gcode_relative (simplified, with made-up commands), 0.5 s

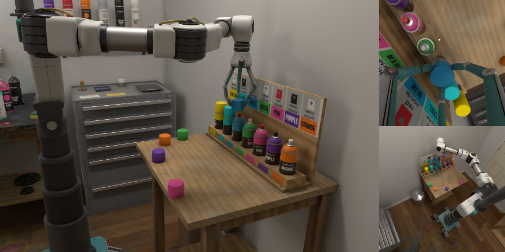R 690 -147 1057, -1 0 -100, -49 87 0, 44, tips 0 -28 199, 25 15 199, -25 14 199. Base. Camera 50 -1131 1364, 38 87 -33, 92 -40 1

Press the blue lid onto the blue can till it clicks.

G91 G1 X5.3 Y3.0 Z-9.2 A0.0 B0.0 C0.0 S29.6
